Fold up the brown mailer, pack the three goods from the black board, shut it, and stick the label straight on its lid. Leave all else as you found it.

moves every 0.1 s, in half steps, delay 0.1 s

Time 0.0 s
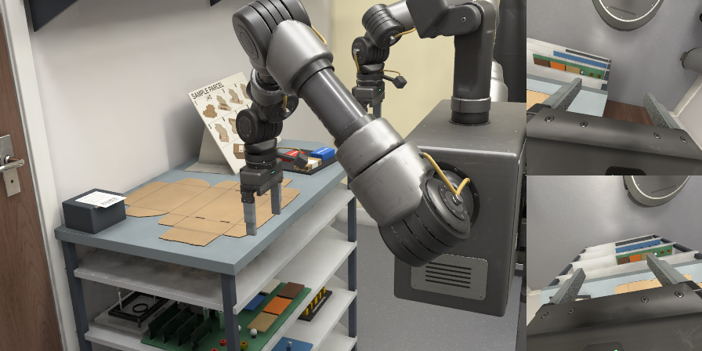C519 R563608642500600500456500410110e624519632 L492630554500600500456500410110e500523499

hold
B500500498
B501500491
B501500481
B502500471
R504500502 L502500502 B502500462
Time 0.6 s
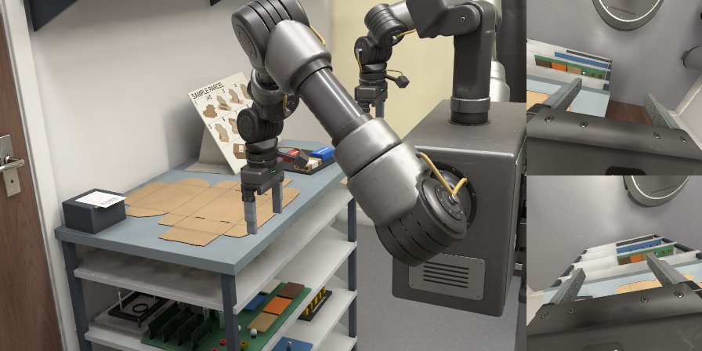C519 R566608643500600500454500411110e626519631 L493630556500600500454500411110e500523502

B503500453
B503500445
B504500437
L502500502 B505500431
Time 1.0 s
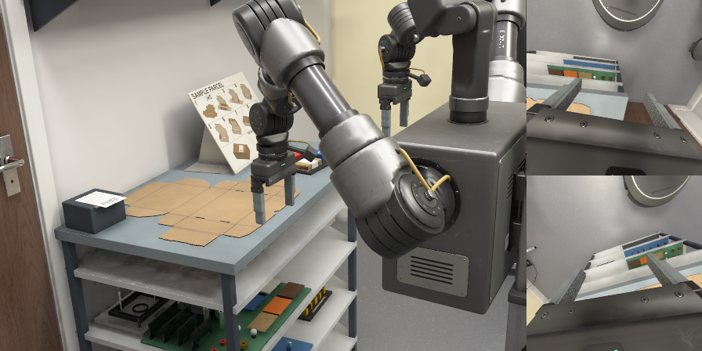C519 R583608646500600500443500418110e641519627 L500630570500600500443500418110e499523514

R502500500 B505500425
B505500421
B505500416
B506500414
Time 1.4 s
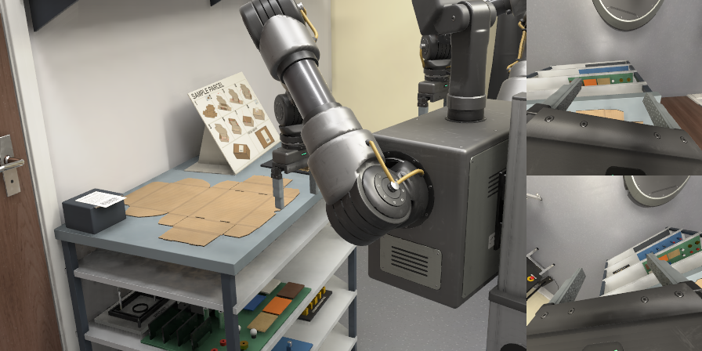C519 R611608647500600500427500431110e664519615 L514630589500600500428500431110e502523535

B506500413
B506500413
B505500413
B505500415
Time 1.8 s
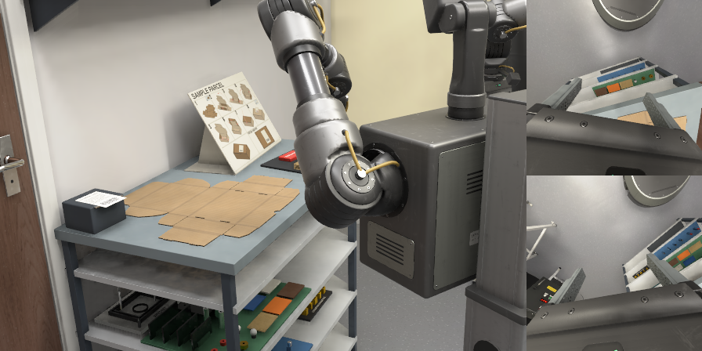C519 R643608640500600500413500451110e687519597 L535630607500600500413500451110e511523558

B505500418
B506500422
B505500427
B504500433
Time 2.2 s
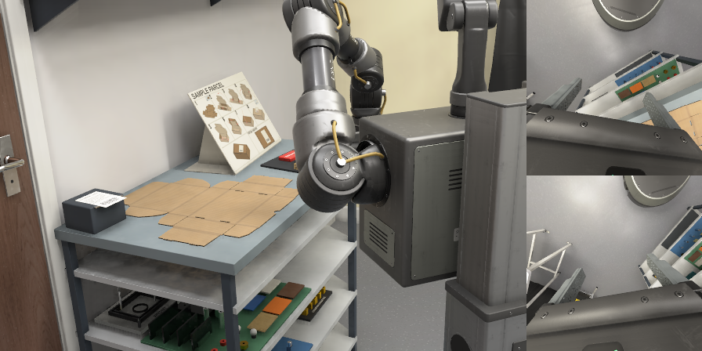C519 R672608626500600500404500473110e705519574 L559630619500600500404500472110e524523577

B504500439
L500498498 B504500449
B503500456
R496500502 L496500500 B502500465
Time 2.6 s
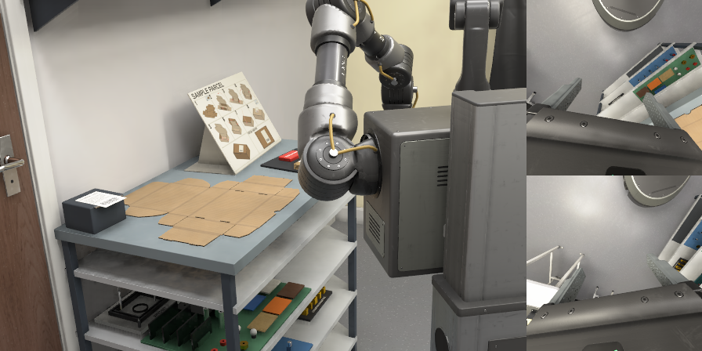C519 R691608611500600500401500490110e714519554 L578630625500600500401500489110e536523589

B502500475
B501500485
R498498502 L496500500 B502500494
B507500499
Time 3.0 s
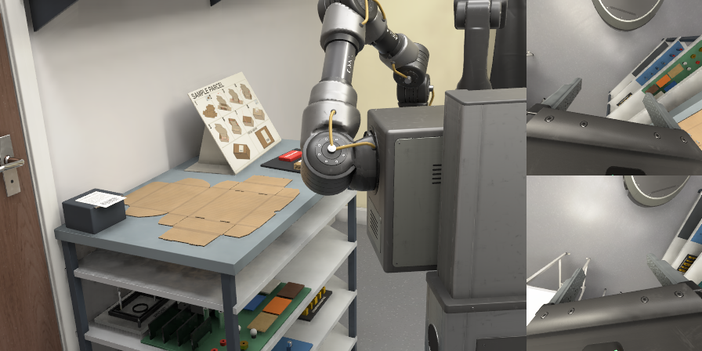C519 R698608604500600500400500498110e716519545 L587630626500600500400500497110e542523594

B518500501
L500502504 B531500500
B543500499
B553500499
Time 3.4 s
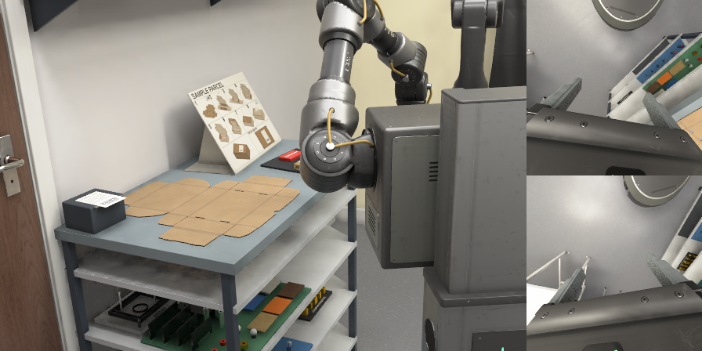C519 R697607610500600501400500498110e716519552 L586630632500600500400500497110e542523600

B560500499
B565500500
R498500500 B569500500
B571500500
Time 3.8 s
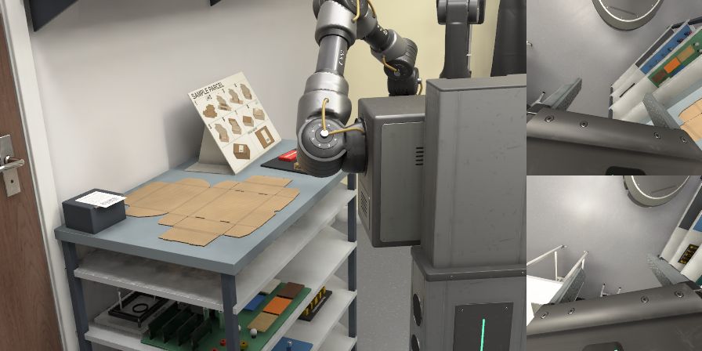C519 R697608634500600500400500498110e716519575 L586630656500600500400500497110e541523624

B569500500
B563500501
B557500501
B547500500
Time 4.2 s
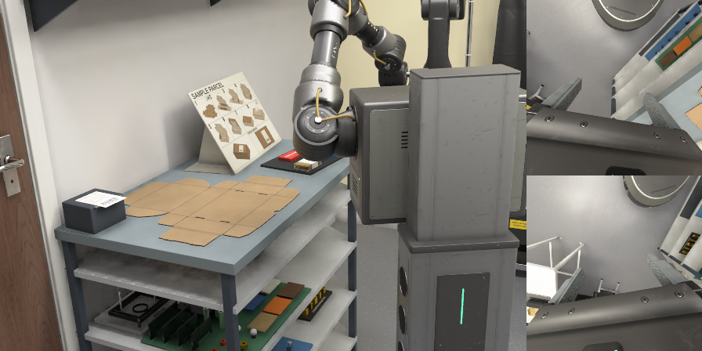C519 R696608663500600500400500498110e715519604 L585631684500600499400500497110e540523651

B537500500
B525500500
B512500501
B503500504
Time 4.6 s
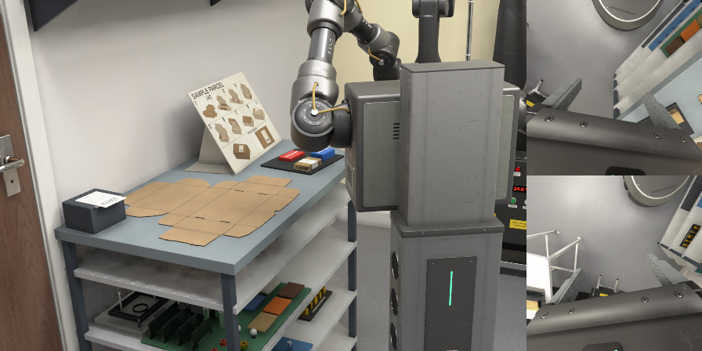C519 R696608679500600500400500498110e714519619 L585631700500600499400500497110e540523667

B500500512
B501500522
L496502502 B502500532
R496500506 B502500541
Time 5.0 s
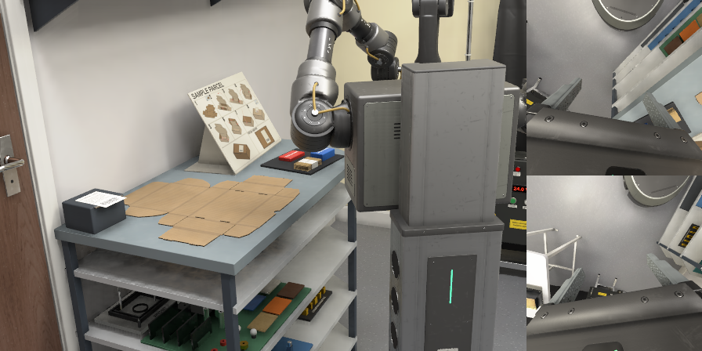C519 R693608681500600500400500495110e713519624 L582630700500600500400500494110e538523667

B503500550
L498498498 B503500556
B504500563
R498500502 B504500569
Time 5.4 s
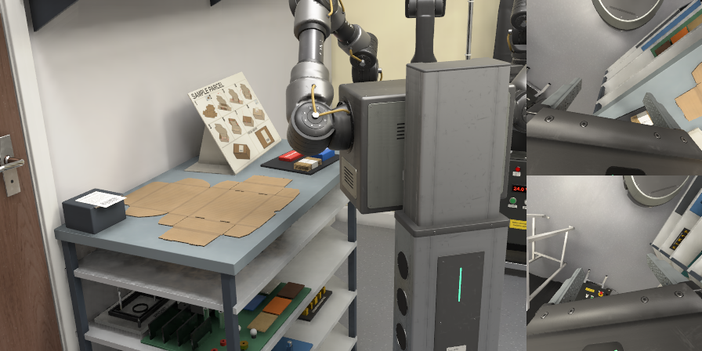C519 R679608697500600500402500482110e707519642 L566630700500600500402500481110e527523661

B505500575
L498500500 B505500580
B505500583
R498500498 B505500584
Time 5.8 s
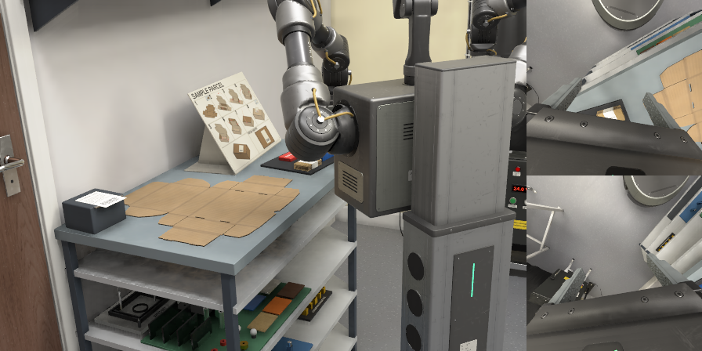C519 R654608716500600500408500462110e693519667 L543630695500600500408500461110e513523649

B505500588
B505500588
L498500498 B506500586
R500498498 B506500585
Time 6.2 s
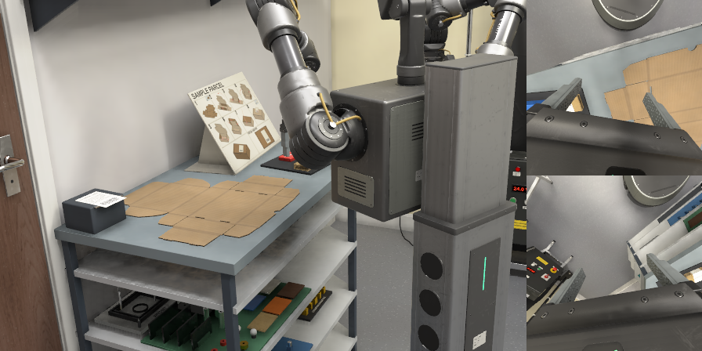C519 R620608730500600500420500440110e670519692 L517630683500600500420500440110e500523631

B505500581
B505500577
B505500571
B504500566
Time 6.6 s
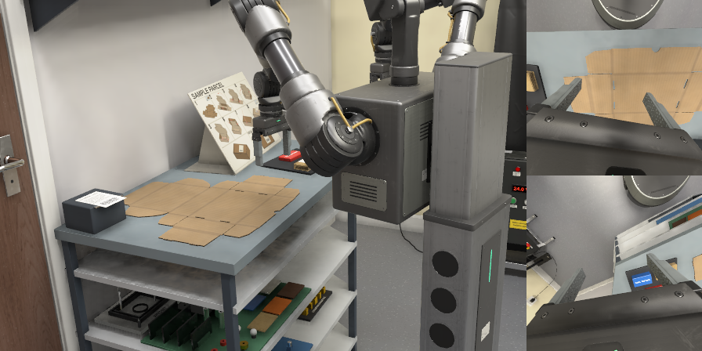C519 R586608735500600500436500424110e643519710 L497630666500600500436500423110e491523611

B503500559
R502500500 L502500500 B503500550
B503500542
L502500502 B502500533
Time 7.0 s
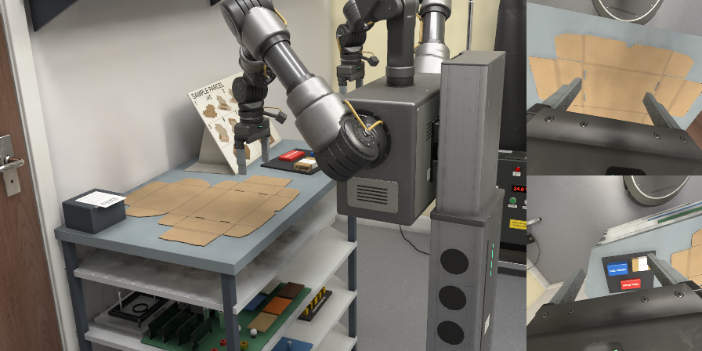C519 R561608734500600500449500414110e621519719 L484630651500600500450500413110e488523596

R502500500 B502500524
B501500513
R504498500 L502498502
R504500502
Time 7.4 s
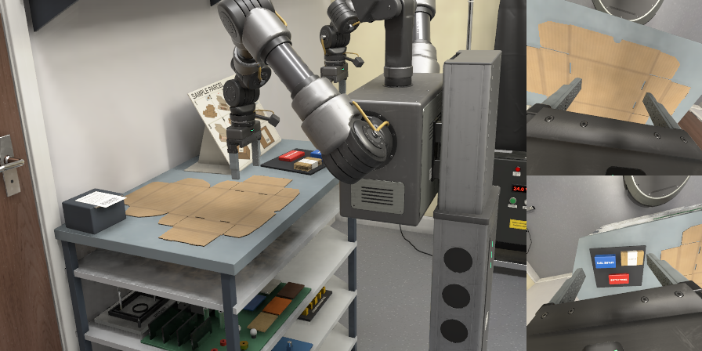C519 R550608733500600500456500410110e611519722 L480630644501600500456500410110e488523589

hold
hold
hold
hold
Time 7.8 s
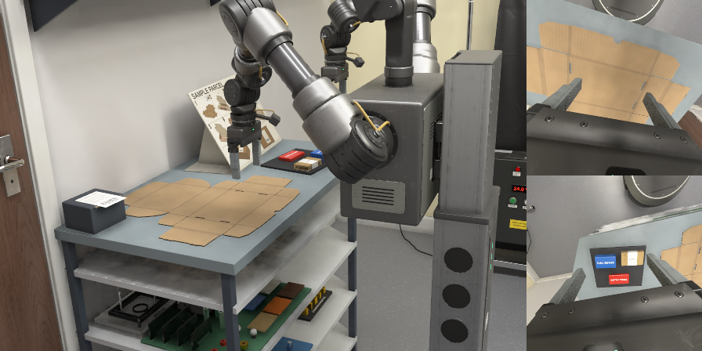C519 R551608733500600500456500410110e611519722 L480630644500600500456500410110e488523590

hold
hold
R500496500 L500496500
R500488500e500488500 L500488500e500488500
R500474500e500474500 L500476500e500474500
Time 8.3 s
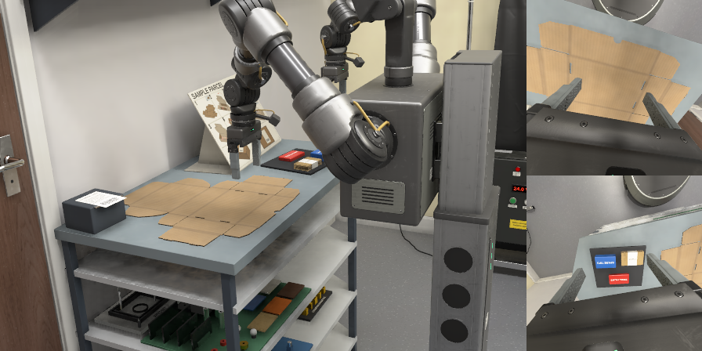C519 R551608733500600500456500410110e611519722 L480630644500600500456500410110e488523590

R500464498e500462502 L500464500e498462502
R500456498e500456500 L500456498e500456500
R500446500e502450496 L500444498e502450496
R500442500e502450494 L500442498e504448496
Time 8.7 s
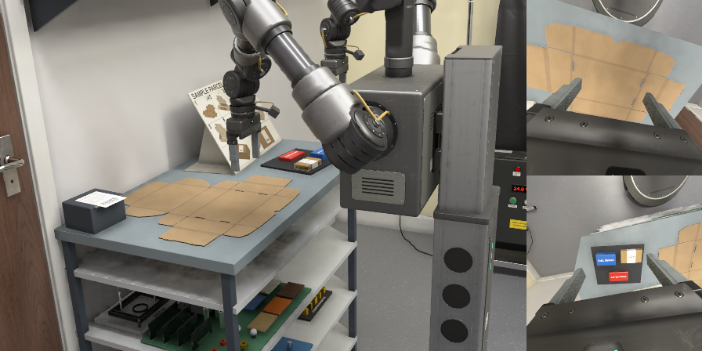C519 R551601733500600500456500410110e611513722 L480623644500600500456500410110e488517590

R500448498e502454498 L500448500e502452498
R500454498e500454500 L500454500e500454500
R500456500e500454500 L500456500e498456500
R500454500e500454500 L500456500e500454500
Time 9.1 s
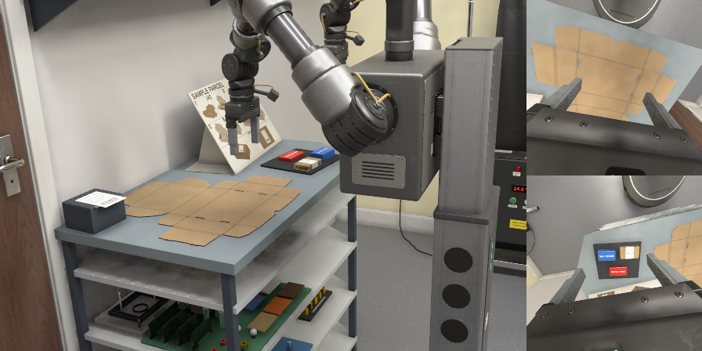C519 R551591733500600500456500410110e612503721 L480613644500600500456500410110e489507589

R500452500e500454500 L500452500e500454500
R500454500e500454500 L500454500e500454500
R500454500e500454500 L500454500e500454500
R500456500e500454502 L500456500e500454502
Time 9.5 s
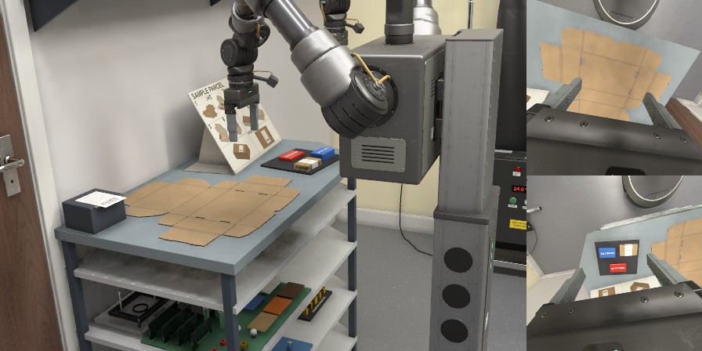C519 R551582733500600500456500410110e612494721 L480604644500600500456500410110e489498589

R500454500e500454502 L500454500e500454500
R500454498e500454500 L500454500e500454500
R500454498e500454500 L500454500e500456500
R500454498e500454500 L500454498e500454500
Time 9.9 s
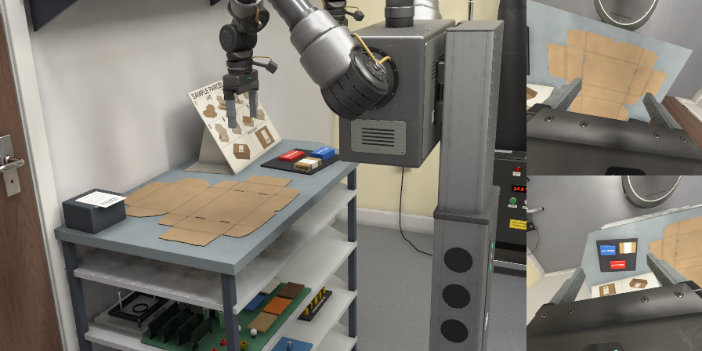C519 R550573733500600500456500410110e612485721 L480595644500600500456500410110e489489589

R500454500e500454500 L500454498e500454500
R500454500e500454500 L500454500e500454500
R500454500e500454500 L500454500e500456500
R500456500e500456502 L500456500e500456500
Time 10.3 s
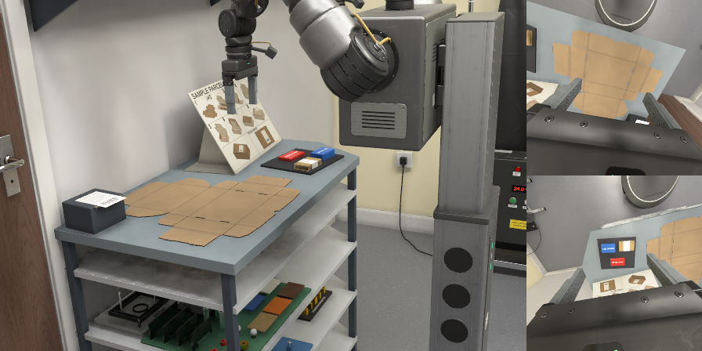C519 R550564733500600500456500410110e612476721 L480586644500600500456500410110e489480589

R500458500e500456502 L500458500e498456502
R500464500e498458504 L500464500e496458504
R500472500e498464506 L500472500e496466504
R500484500e500480504 L500484498e498480502
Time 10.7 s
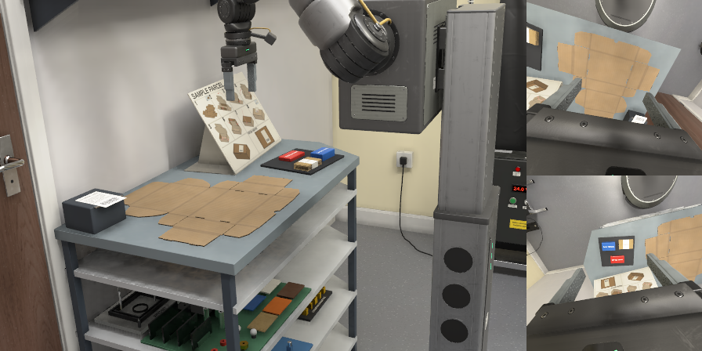C519 R550555733500600500456500410110e612467722 L480577644500600500456500410110e489471589

hold
hold
hold
hold
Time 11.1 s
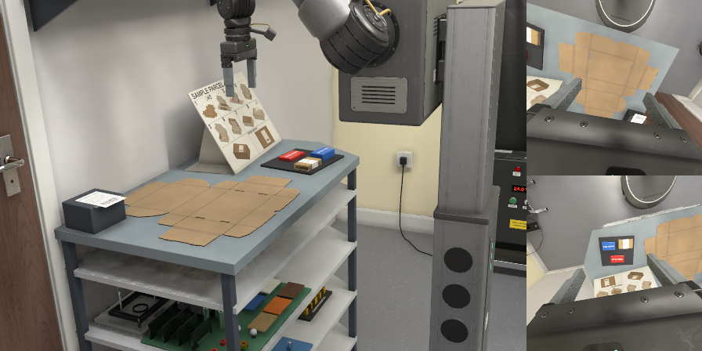C519 R550554733500600500456500410110e611465722 L480576644500600500456500410110e488469590

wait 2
R500498500 L500500500500498500500
L500504498500492500500
L498508496502484498500
L496512494502476498500
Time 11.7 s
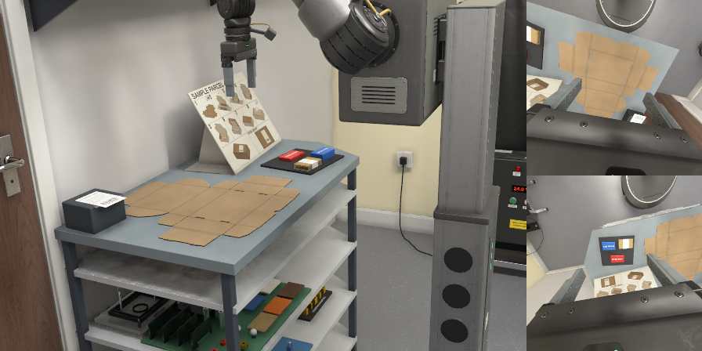C519 R551553733500600500456500410110e611464722 L480576644500600500458500409110e488469590

L493518492502468498500
L493524488502458498500
L491530487504450496500
L491532485504442496500
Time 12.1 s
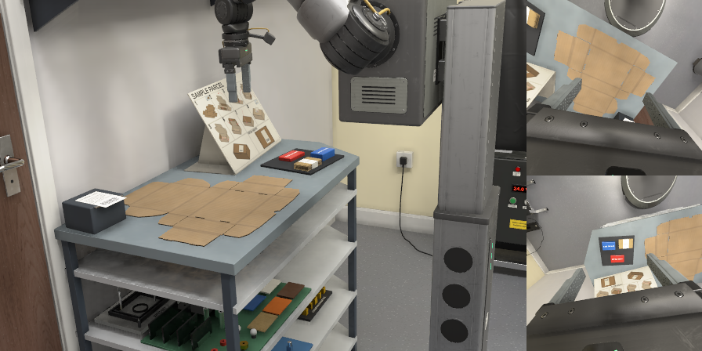C519 R551553733500600500456500410110e611464722 L479579643502600501478502402110e484471588

L491538481502434496500
L488542477502428494500e446540478
L488546475502422494500e442548474
L488548471502418494500e442552470
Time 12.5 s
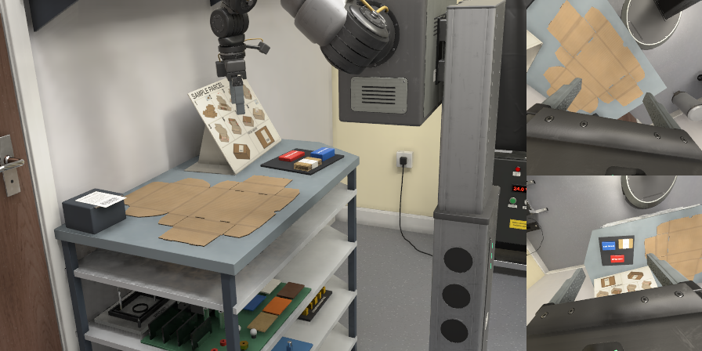C519 R551553733500600500456500410110e611464722 L477587639504600504522503403110e475478585

R500500498 L488550469499414492500e446554472
L489552465499410492500e448556468
L491554461497408492500e450560468
L491556459497408492500e451564463
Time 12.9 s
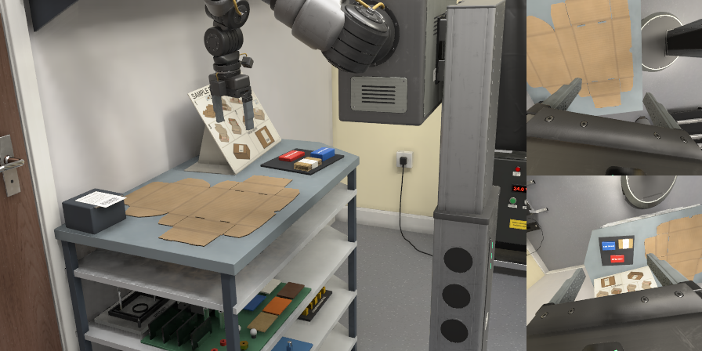C519 R551553733500600500456500410110e611464722 L474596633506600507573500431110e463488579

L491556457495408492500e453566463
L493556456496408494500e459566465
L495552454496410494500e463564463
L497552454496412494500e467564460
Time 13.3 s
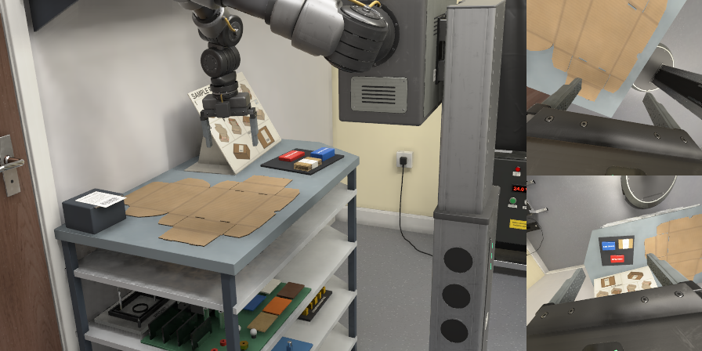C519 R550553733500600500456500410110e611464722 L473608625506600508599495487110e454501572

L499550452496416494500e471564460
L499546454496422496500e475562462
L499540456496426496500e479554463
L499538460496434496500e484550467
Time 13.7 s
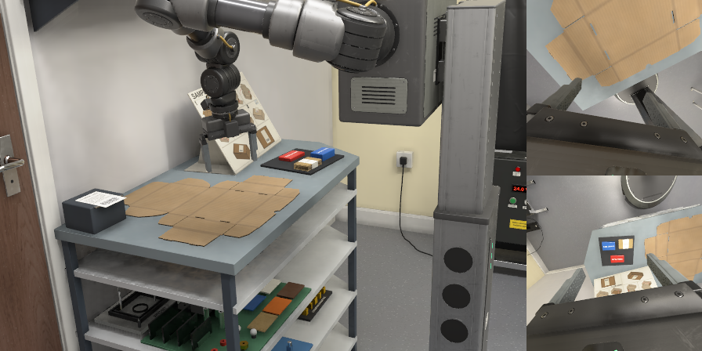C519 R551553733500600500456500410110e612464722 L472617616505600508590492543110e448514564

L501534464496440496500e488546471
L502530468496448498500e490540475
L502526470496454498500e492534478
L502520476498464498500e495526480
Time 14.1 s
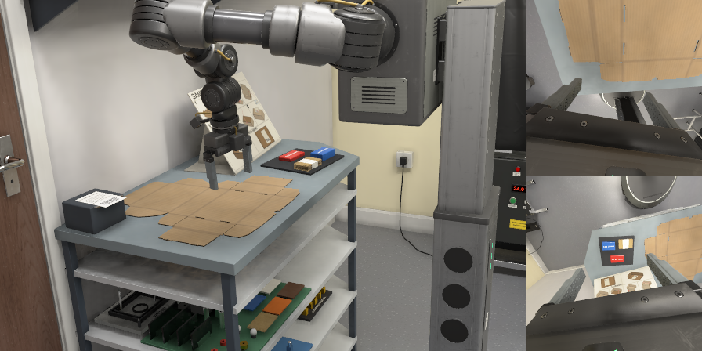C519 R551553733500600500456500410110e611464722 L472624608504600507564492577110e445523558

L501514480498474500500e497522486
L501510486498482500500e497516488
Le500508498
hold
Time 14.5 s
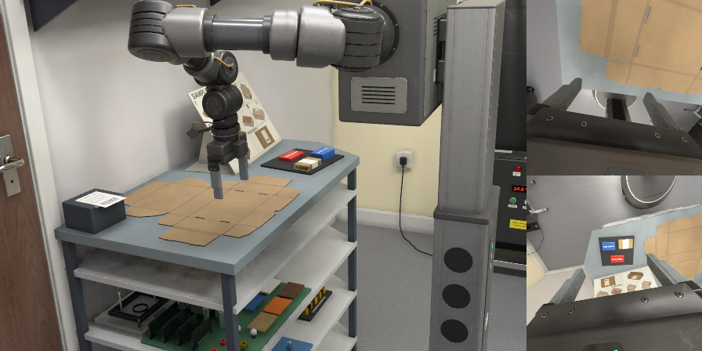C519 R551553733500600500456500410110e611464722 L472628604503600506546493588110e444527554

L500500500500500500500
hold
hold
hold
hold
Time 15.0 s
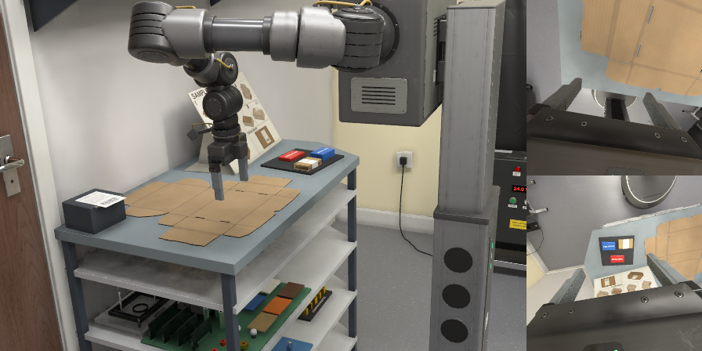C519 R551553733500600500456500410110e612464722 L472628604503600506545493589110e444528554

R504502504498500502500
R511506509498498504500
R517510515496496506500
R523514518495494508500
R528520520493492513500
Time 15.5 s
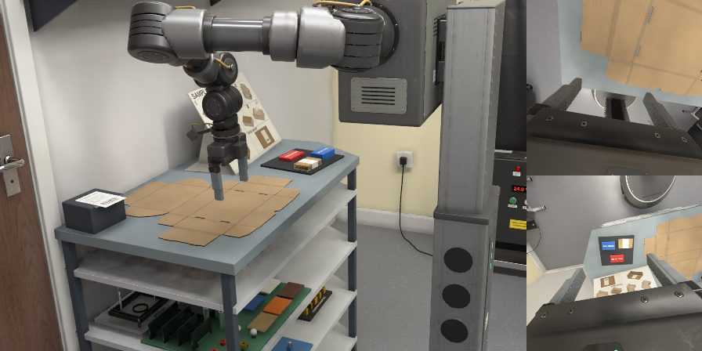C519 R552554734498600499457498410110e615467723 L472628604503600506545493589110e444528554

R530528522493490515500e560542522
R532538520493488515500
R531548516491484517500
R525558510489480521500 L500500500
